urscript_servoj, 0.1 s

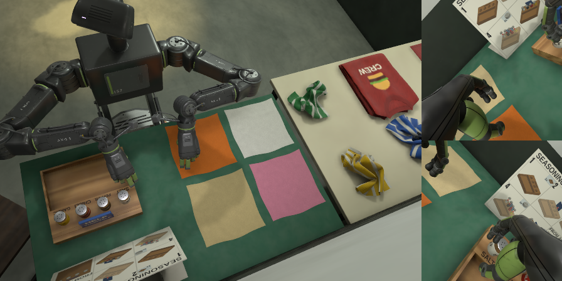R joints 104 44 -89 125 69 -80 72, 438 -105 119, 0 0 -100, 98 20 0, 45, tips 15 17 124, 23 76 125, 6 77 126, -10 40 66, -21 39 60. L joints 95 44 -78 124 67 -86 68, 444 105 126, 0 0 -100, -98 21 0, 44, tips 15 -17 124, 24 -76 125, 6 -76 125, -10 -41 66, -21 -39 60. Torso joints 281. Base. Camera 862 -83 1216, -37 26 -89, 37 92 11
servoj([1.8108, 0.7721, -1.5589, 2.1861, 1.2053, -1.4002, 1.2527]) # right
rq_move(137) # right
set_thumb([0.015, 0.017, 0.124]) # right
set_index([0.023, 0.076, 0.125]) # right
set_middle([0.006, 0.077, 0.126]) # right
set_ring([-0.010, 0.040, 0.066]) # right
set_little([-0.021, 0.039, 0.060]) # right
servoj([1.6555, 0.7597, -1.3652, 2.1614, 1.1673, -1.5087, 1.1818]) # left
rq_move(138) # left
set_thumb([0.015, -0.017, 0.124]) # left
set_index([0.024, -0.076, 0.125]) # left
set_middle([0.006, -0.076, 0.125]) # left
set_ring([-0.010, -0.041, 0.066]) # left
set_little([-0.021, -0.039, 0.060]) # left
set_torso([0.281])
set_base([0.000, 0.000, 0.0000])

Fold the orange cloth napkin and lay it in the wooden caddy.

servoj([1.8127, 0.7677, -1.5586, 2.1872, 1.2054, -1.4038, 1.2569]) # right
rq_move(136) # right
set_index([0.024, 0.076, 0.126]) # right
servoj([1.6552, 0.7651, -1.3638, 2.1657, 1.1682, -1.5075, 1.1814]) # left
rq_move(136) # left
set_index([0.024, -0.077, 0.125]) # left
set_base([-0.002, 0.004, 0.0002])
